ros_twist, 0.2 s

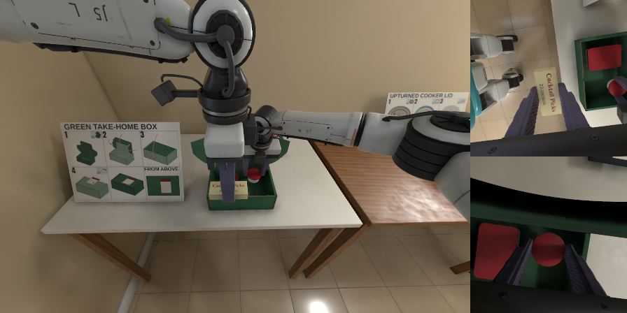R 592 -49 83, 21 2 -98, 7 -100 0, 57. L 365 29 262, 0 0 -100, 100 7 0, 34. Base. Head 3 40. Camera 155 4 528, 76 4 -64, 5 -100 0

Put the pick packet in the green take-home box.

right_twist: {linear: {x: 0.000, y: 0.001, z: -0.121}, angular: {x: 0.00, y: 0.00, z: 0.00}}
right_gripper: {position: 0.047}
left_twist: {linear: {x: 0.000, y: 0.000, z: 0.000}, angular: {x: 0.00, y: 0.00, z: 0.00}}
left_gripper: {position: 0.025}
cmd_vel: {linear: {x: 0.000, y: 0.000}, angular: {z: 0.00}}
head: {pan: 0.00, tilt: 0.00}
